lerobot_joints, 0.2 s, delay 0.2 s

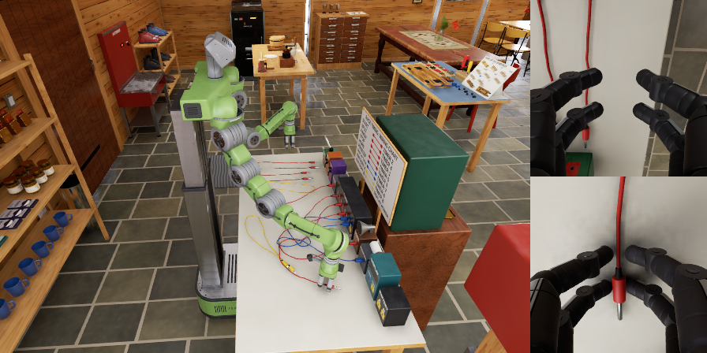R joints 45 27 18 51 136 123 25, 440 -564 815, -5 3 -100, 39 92 0, 9, tips 18 -12 146, 18 13 146, -18 14 146, -18 -14 146. L joints 34 -18 63 70 64 -153 -60, 398 412 903, 0 0 -100, 0 100 0, 30, tips 18 23 147, 18 -23 147, -18 -23 147, -18 23 147. Torso joints 728. Base. Camera 186 -1363 1918, 2 82 -57, 100 -5 -3
{"right_j1.pos": 45.1, "right_j2.pos": 27.2, "right_j3.pos": 17.6, "right_j4.pos": 51.1, "right_j5.pos": 136.2, "right_j6.pos": 123.1, "right_j7.pos": 24.9, "right_grip.pos": 7, "right_thumb_x.pos": 18.4, "right_thumb_y.pos": -11.8, "right_thumb_z.pos": 146.2, "right_index_x.pos": 18.4, "right_index_y.pos": 13.4, "right_index_z.pos": 146.2, "right_middle_x.pos": -18.4, "right_middle_y.pos": 14.4, "right_middle_z.pos": 146.0, "right_ring_x.pos": -18.4, "right_ring_y.pos": -14.5, "right_ring_z.pos": 146.0, "left_j1.pos": 33.9, "left_j2.pos": -18.4, "left_j3.pos": 63.2, "left_j4.pos": 69.8, "left_j5.pos": 64.2, "left_j6.pos": -152.9, "left_j7.pos": -59.6, "left_grip.pos": 24, "left_thumb_x.pos": 18.4, "left_thumb_y.pos": 23.2, "left_thumb_z.pos": 146.8, "left_index_x.pos": 18.4, "left_index_y.pos": -22.9, "left_index_z.pos": 146.8, "left_middle_x.pos": -18.4, "left_middle_y.pos": -22.9, "left_middle_z.pos": 146.8, "left_ring_x.pos": -18.4, "left_ring_y.pos": 22.9, "left_ring_z.pos": 146.8, "t1.pos": 727.7, "forward.pos": 0.0, "left.pos": 0.0, "turn_left.pos": 0.0}

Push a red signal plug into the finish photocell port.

{"right_j1.pos": 45.1, "right_j2.pos": 27.6, "right_j3.pos": 17.1, "right_j4.pos": 50.4, "right_j5.pos": 136.3, "right_j6.pos": 122.6, "right_j7.pos": 25.2, "right_grip.pos": 0, "right_thumb_x.pos": 18.4, "right_thumb_y.pos": -5.4, "right_thumb_z.pos": 146.2, "right_index_x.pos": 18.4, "right_index_y.pos": 7.2, "right_index_z.pos": 146.2, "right_middle_x.pos": -18.4, "right_middle_y.pos": 14.9, "right_middle_z.pos": 146.2, "right_ring_x.pos": -18.4, "right_ring_y.pos": -15.2, "right_ring_z.pos": 146.2, "left_j1.pos": 33.8, "left_j2.pos": -18.4, "left_j3.pos": 63.3, "left_j4.pos": 69.7, "left_j5.pos": 64.2, "left_j6.pos": -153.0, "left_j7.pos": -59.4, "left_grip.pos": 24, "left_thumb_x.pos": 18.4, "left_thumb_y.pos": 22.8, "left_thumb_z.pos": 147.4, "left_index_x.pos": 18.4, "left_index_y.pos": -22.6, "left_index_z.pos": 146.9, "left_middle_x.pos": -18.4, "left_middle_y.pos": -22.6, "left_middle_z.pos": 146.9, "left_ring_x.pos": -18.4, "left_ring_y.pos": 22.6, "left_ring_z.pos": 146.9, "t1.pos": 727.4, "forward.pos": -0.1, "left.pos": 0.0, "turn_left.pos": 0.0}
